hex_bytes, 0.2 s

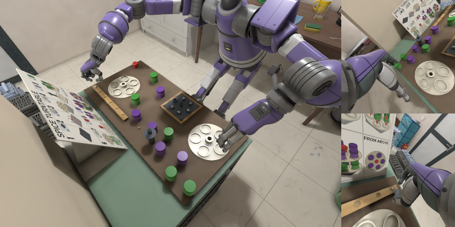R -402 583 674, 1 100 0, -99 1 12, 9, tips 17 30 106, 18 64 108, 7 43 74, -10 41 66. L 187 450 268, -1 100 0, 93 1 36, 96, tips 15 12 123, 21 -106 124, 4 -106 125, -13 -107 122. Base. Camera 652, -2 79 62, 100 3 0

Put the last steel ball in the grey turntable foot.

7F0865883800800800E85800800800800800800800800800800800800800800800800800800000800800800800800800800800800800800800800800800
